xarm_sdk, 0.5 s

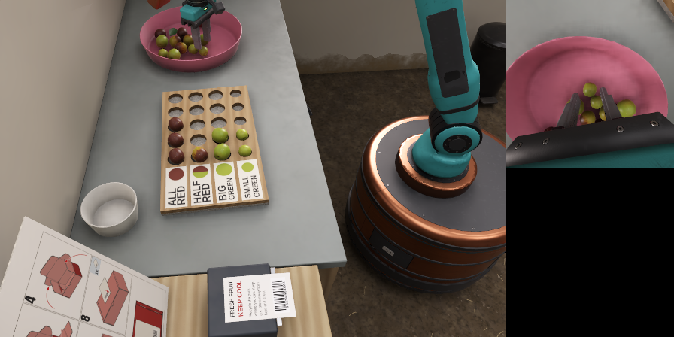R 845 -152 54, -1 0 -100, 50 87 0, 37. Camera 703 902 721, -1 -64 -77, -100 1 0
arm.set_servo_cartesian([844.8, -151.6, 54.1, -179.8, -0.4, 149.9])
arm.set_gripper_position(286)

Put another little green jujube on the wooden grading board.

arm.set_servo_cartesian([844.7, -151.1, 26.5, -179.8, -0.3, 149.9])
arm.set_gripper_position(279)
